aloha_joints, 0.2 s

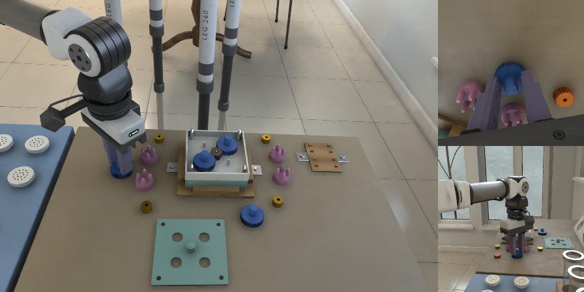R joints 31 96 -89 110 -84 89 -77, 663 198 27, -1 0 -100, -39 -92 0, 25. Torso joints 515. Base. Camera 1017 473 489, -70 -19 -69, -34 94 8
[0.533, 1.675, -1.552, 1.927, -1.460, 1.548, -1.352, 0.23, 0.515, 0.000, 0.000, 0.000]

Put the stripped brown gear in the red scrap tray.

[0.534, 1.699, -1.520, 1.920, -1.426, 1.570, -1.355, 0.23, 0.515, 0.000, 0.000, 0.000]
